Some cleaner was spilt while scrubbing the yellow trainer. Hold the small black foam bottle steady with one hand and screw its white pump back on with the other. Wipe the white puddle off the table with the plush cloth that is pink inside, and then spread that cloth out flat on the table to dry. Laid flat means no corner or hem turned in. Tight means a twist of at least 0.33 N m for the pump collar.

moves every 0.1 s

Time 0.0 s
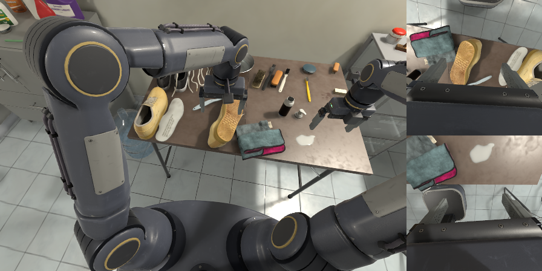C559 R608639337500600500600500491110e593542270 L514626347500600500400500509110e461539297

R499499499500500500460 L499499499500500500475
R500502503500498500460 L503501500499498498500
R501506510500494500460 L509504502498494495500
R503513520500489499500 L515507505497489493500
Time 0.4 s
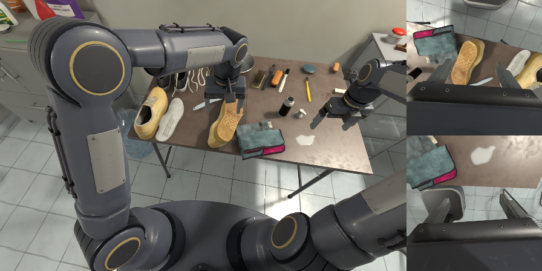C559 R609640340500600500600500497093e594544272 L517627348504600498400504503085e461539298

R504517528501485499462 L519508507496486491500
R505521532501482499500 L522508508495484489500
R506521533501481499500 L522509508495484489500
R506521533501482499500 L522508508495485489500
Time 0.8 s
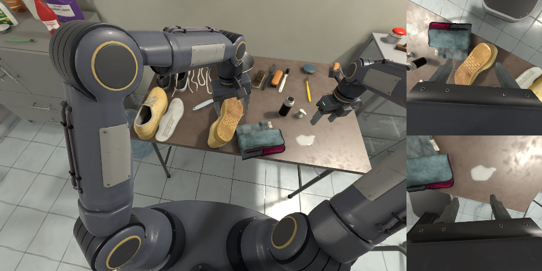C559 R611649353501600500598499522062e598552283 L526631351519598494404518480085e463543303

R505521533501482499500 L522509508495485489500
R505521533501482499500 L522508508495484489500
R505521533501482499500 L521508508495484490500
R506521533500481499500 L522507508496485489500
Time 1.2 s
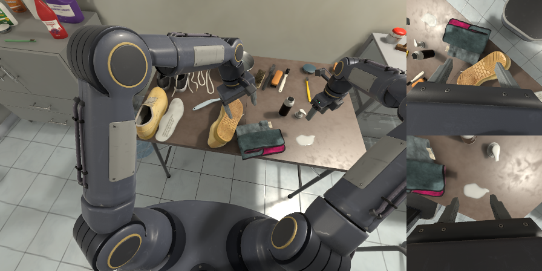C559 R614659367501600501589498546062e601564295 L535634355535593492414529458085e465547307

R506521533500481499500 L522508509496485489500
R506521533501482499500 L522508509495485489500
R505521533501482499500 L522508509495485489500
R505521533501482499500 L522507509495484489500
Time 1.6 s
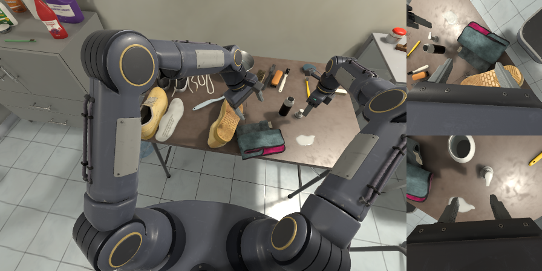C559 R617668382502600501573498568062e600580307 L545638359550586496431537438085e466551312

R505520532501482499500 L521507509495484490500
R505517527501485499500 L521507509496484489500
R503513521501488499500 L521508509496485489500
R502506512501493500500 L520508509495485489500
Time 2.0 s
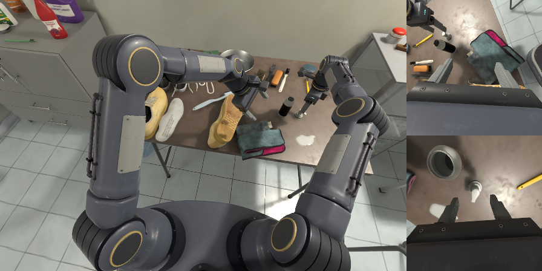C560 R619675392502600502558497582062e596596316 L554642363563578502452541422085e467555315

R500502505501497500500 L521507510495485489500
L521507510495484489500
L521506510496484489500
L521507510496485490500
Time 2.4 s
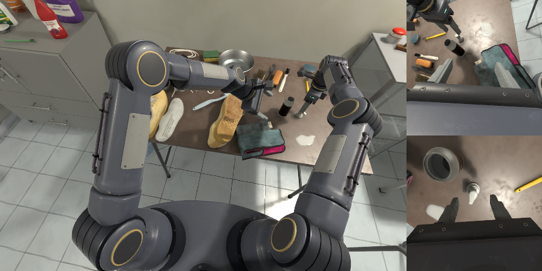C560 R619675393502600503557496582062e595599317 L562644367571569511474541412085e468561320

L520507511495485490500
L520507511495485489500
L520507510496484489500
L519507510496484489500
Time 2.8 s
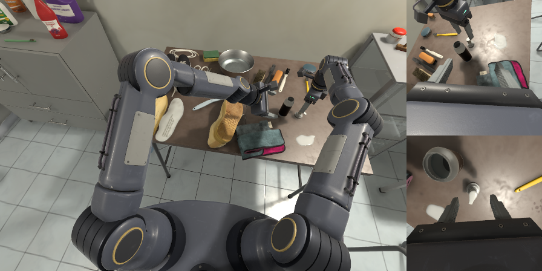C560 R619675393502600503557496582062e595599317 L572648372577558525503535406085e469569326

L519508510495484489500
L517509511495485489500
L517509510495485489500
L516509510496485489500
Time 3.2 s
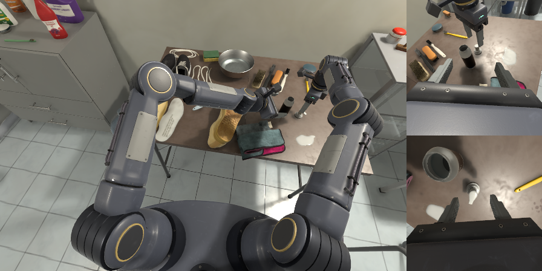C560 R619675393502600503557496582062e595599317 L580652377579549538528526408085e468584333

L514510510496484489500
L513512510495484489500
L513513511495485489500
L512516511495485489500
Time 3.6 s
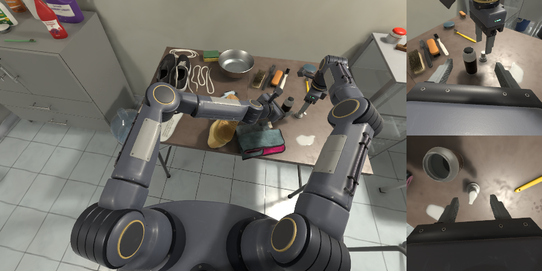C560 R619675393502600503557496582062e595599317 L586658381575541552551513415085e469605338

L510517511496484489500
L508516509496486490500
L505514507497489492500
L502508504498493495500
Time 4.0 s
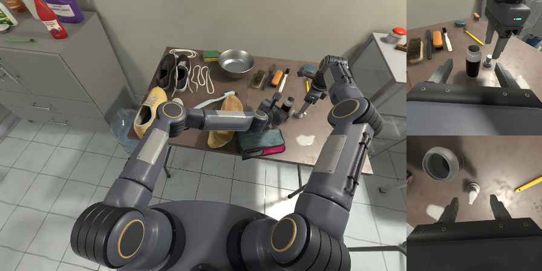C560 R619675393502600503557496582062e595599317 L589664385570535562566502425085e473623336

L501504501
L500499499500499499500
hold
hold
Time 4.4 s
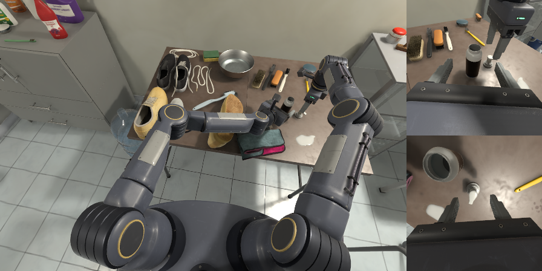C560 R619675393502600503557496582062e595599317 L589665386569534564568500427085e474625335

hold
L499499499
hold
R498497497 L499498498
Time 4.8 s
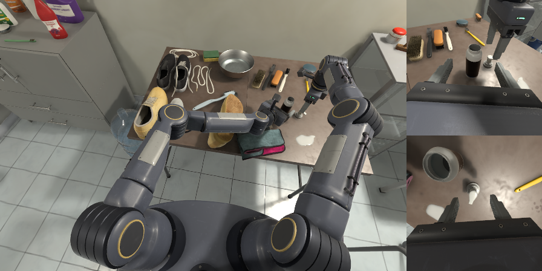C560 R619675393502600503557496582062e595599317 L589665386569534564568500427085e474625335

hold
hold
hold
L503505503500500500477
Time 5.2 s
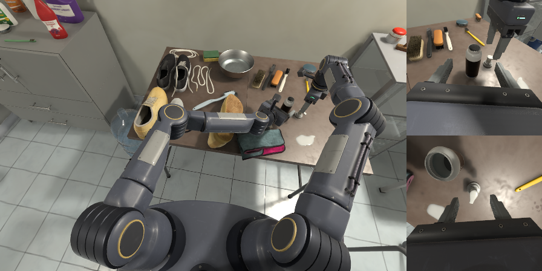C560 R619675392502600503557496582062e595598317 L590665385569534564568500427085e474625335

L507512507
L512519511
L514521513
L514519513
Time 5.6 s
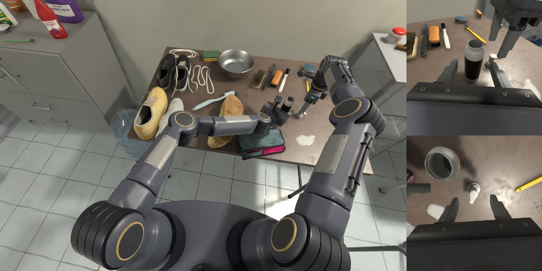C560 R619675392502600503557496582062e595598317 L595673391569534564568500427062e481629332

L513516512
L511513511
L510510509
L509508509
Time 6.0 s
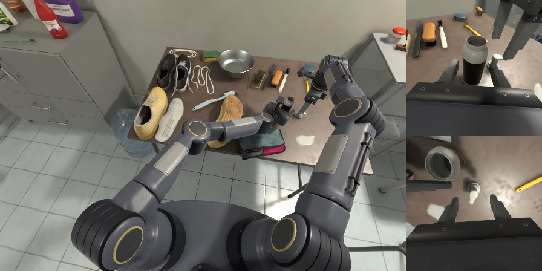C560 R619675392502600503557496582062e595598317 L600679395569534564568500427062e491633326

L508506508
L504502504
hold
hold
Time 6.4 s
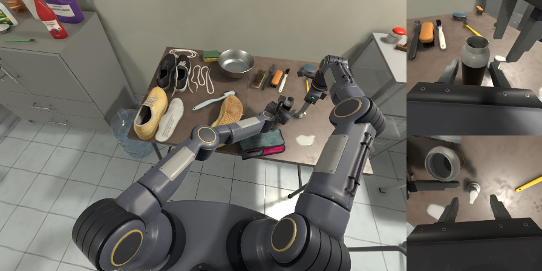C560 R618675392502600503557496582062e595598317 L602680397569534564568500427062e498634321

L498499498500500500462
hold
hold
hold
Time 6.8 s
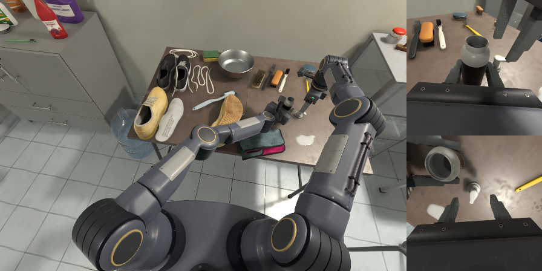C560 R619675392502600503557496582062e595598317 L602680397569534564568500427042e498634321

hold
hold
hold
hold
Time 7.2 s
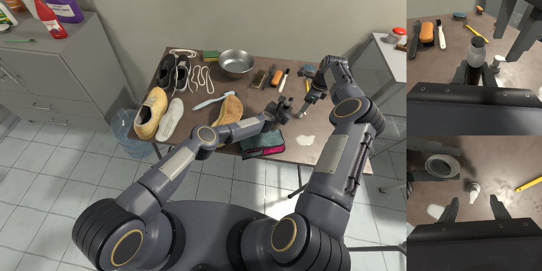C560 R619675392502600503557496582062e595598317 L602680397569535564568500427027e498634322

hold
hold
hold
L498499499
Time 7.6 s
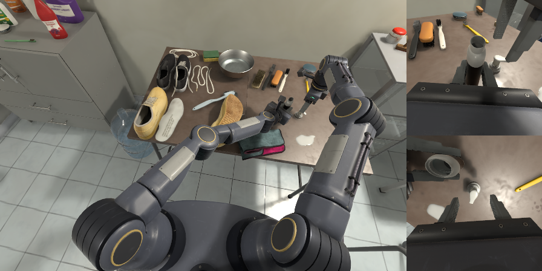C560 R619675392502600503557496582062e595598317 L602680397569535564568500427027e498634322

hold
hold
L493493501501498500500
L485487503501496500500
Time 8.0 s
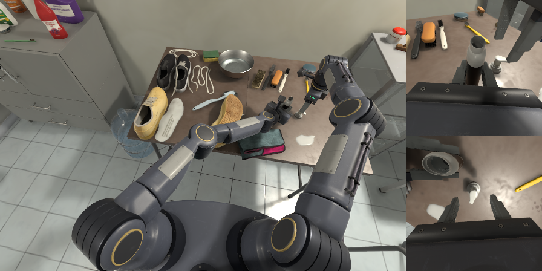C560 R618675392502600503557496582062e595598317 L600679398567534565570500428027e496634322

L473486507500491500500
R498500499500500500494 L464490509500486500500
R499507499 L462497509500485500500
R499516498 L465500509500486500500
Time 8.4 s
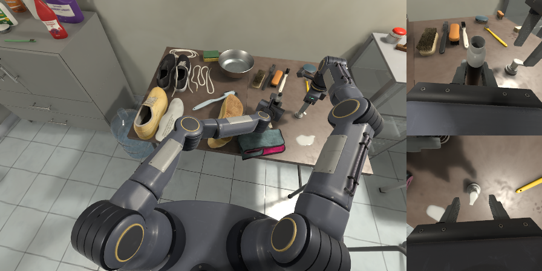C560 R619677392502600503557497582056e595599317 L587677401554535576581500442027e486633329

R499524498 L474503507500491499500
R498528499 L484505504
R499524499 L491508502500499500500e498501500
R499519499 L494508500e502499500
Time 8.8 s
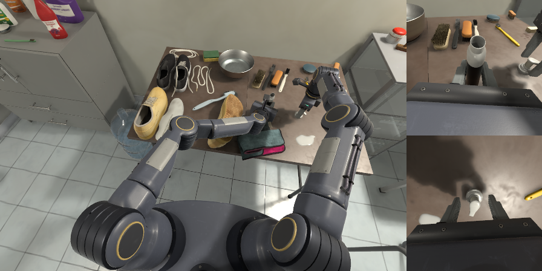C560 R618688392502600503557497582056e595606318 L581680403550534579585500447027e482634331

R500514498 Le502499500
R499512498
R499506498
R499501499 L499499499
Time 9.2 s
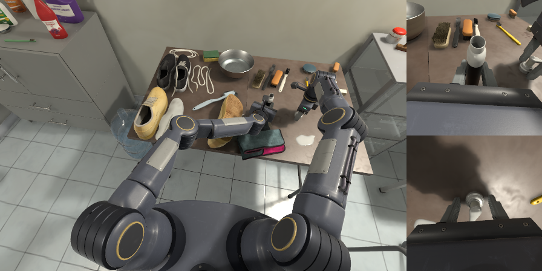C560 R618692392502600503557497582056e594610319 L580680403550535579585500447027e481633331

hold
R499499499500500500476
hold
R498499498
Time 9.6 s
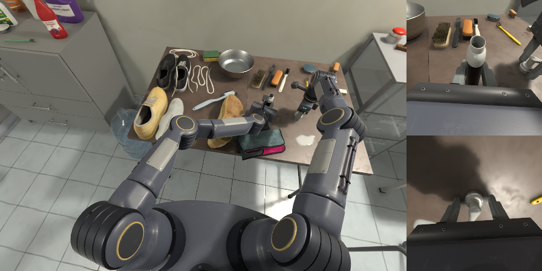C560 R619692392502600503557497582053e594610319 L580680403550534579585500447027e481634331

hold
hold
hold
hold
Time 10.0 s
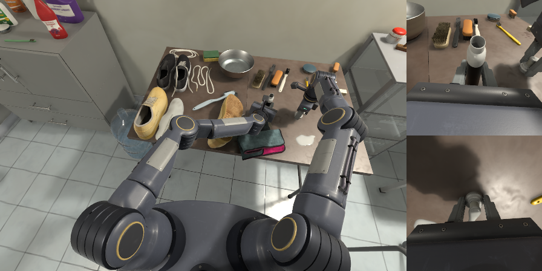C560 R618692392502600503557497582036e594610319 L580680403550534579585500447027e481634331

hold
R499490499
R497480499500499499500
R492467500500494500500
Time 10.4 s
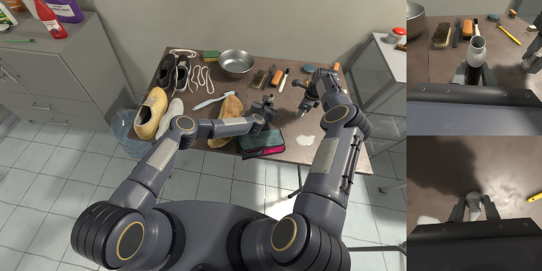C560 R618687392502600503556496583036e594607319 L580680403550534579585500447027e481634331

R486461501499489500500
R481456502499484500500
R478456502499482500500
R477457502499482501500
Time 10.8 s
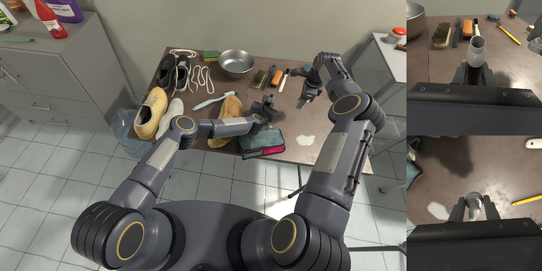C560 R611670394501600502536498593036e593595318 L580680403550535579585500447027e482634331

R475458503498481501500
R472466503498481501500
R469472504499482500500
R463480505500482500500e488492504
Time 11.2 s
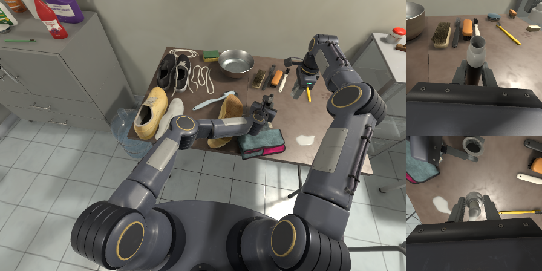C560 R599657396500600500510500600036e588588318 L580680403550535579585500447027e482634331

R458485506500482500500
R458494506500484500500
R458498506500486500500
R467500504500489500500
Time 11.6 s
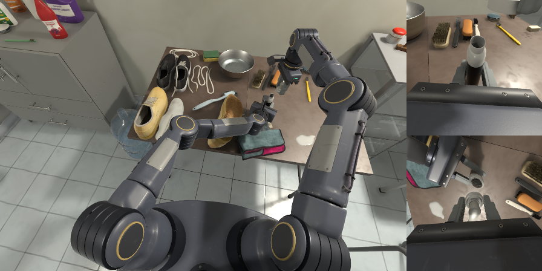C560 R582655399500600500488500599036e582585320 L580680403550534579585500447027e482634331

R477500503500492500500
R487500501
hold
hold
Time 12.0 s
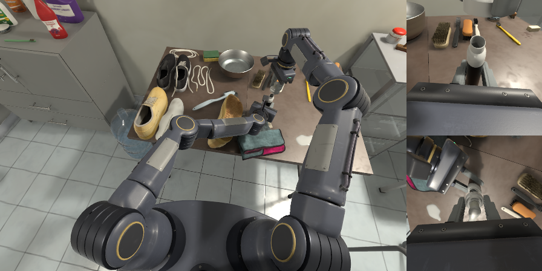C560 R578655400500600500482500598036e580585322 L580680403550535579585500447027e482634331

hold
R499503499
R499508499
R499513499500499500500
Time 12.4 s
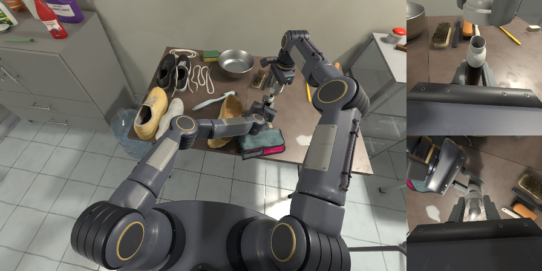C560 R578657400500600500482500598036e580586322 L580680403550535579585500447027e482634331

R499514499
R499513499
R500510499
R500505499
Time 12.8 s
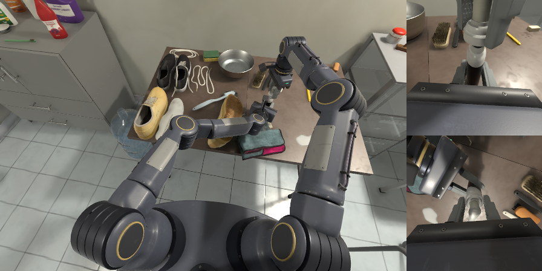C560 R578663400500600500482500598036e580589322 L580680403550535579585500447027e482634331

hold
hold
R499500499
R500501500
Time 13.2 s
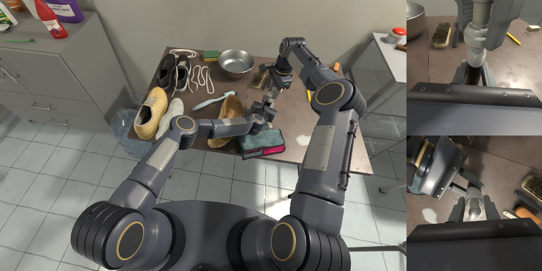C560 R578663400500600500482500598036e580589322 L580680403550535579585500447027e482634331

R500502500
R499503499
R499503499
R499503498
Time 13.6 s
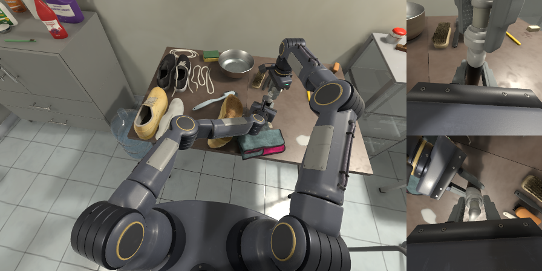C559 R578664400500600500482500598036e580590323 L580680403550535579585500447027e482634331

hold
hold
R498503499
hold
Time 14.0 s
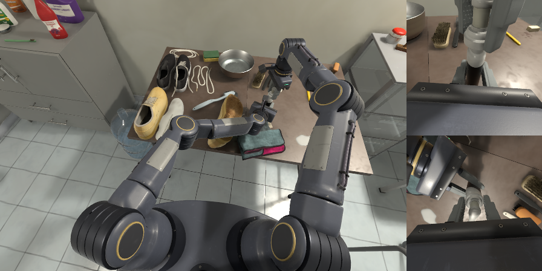C559 R578664400500600500482500598036e580590323 L580680404550534579585500447027e482634331

R497503499
R496503499
hold
hold
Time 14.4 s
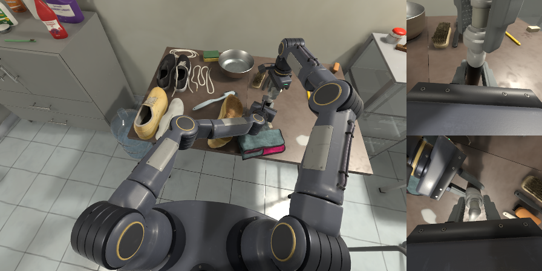C559 R578664401500600500482500598036e580590323 L580680404550534579585499447027e482634331

hold
R497503498
R496503498
R495503498
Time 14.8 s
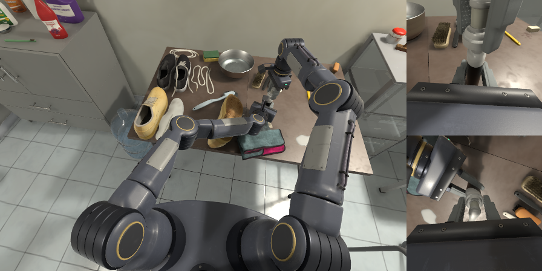C559 R578664400500600500482500598036e580590323 L580680404550534580585500447027e482634331

R495502498
hold
hold
hold
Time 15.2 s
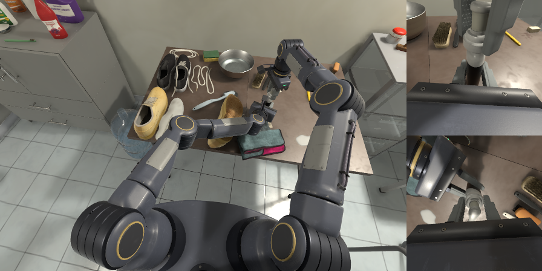C560 R577665400501600501482499598036e580589323 L580680403550534580585499447027e481634331

R496500498499504501500
R497500498499512501500
R497501498499524501500
R497501498500536501500
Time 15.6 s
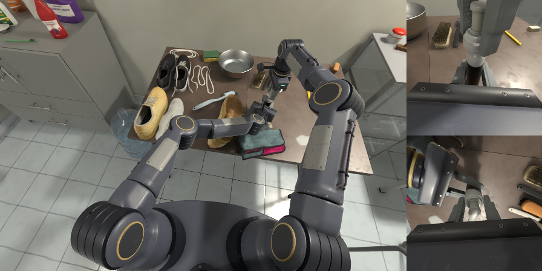C560 R578665400500600501499499600036e579589323 L580680404550534580585500447027e481634331

R497500498499545500500
R497500498499549501500
R496500498499549501500
R496500498499549501500
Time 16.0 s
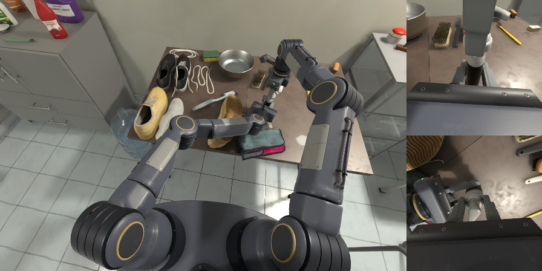C560 R578665400501600501566499575036e578588323 L580680403550535580585500447027e482634331

R496500498499549501500
R496500498500550502500
R496500498500549502500
R496500498500549502500
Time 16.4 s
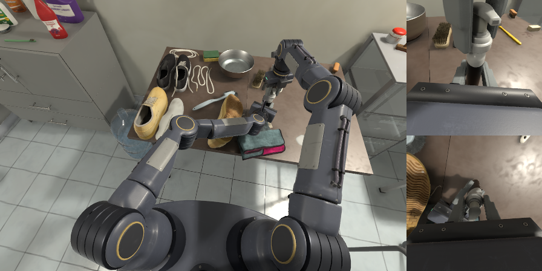C560 R578665400502600500599498515036e575587324 L580680403550534580585501447027e482634331

R495500498500549502500
R495501498500549502500
R495500498500550502500
R495500498501550502500
